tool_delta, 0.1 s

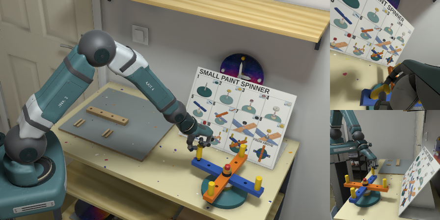R 144 992 1169, 0 100 0, 92 0 40, 8, tips 18 31 107, 18 62 108, 6 45 63. Camera 1135, 1 57 82, 100 -2 0

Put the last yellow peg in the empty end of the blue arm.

R500500505500500500492t500505498i501494497m500500500
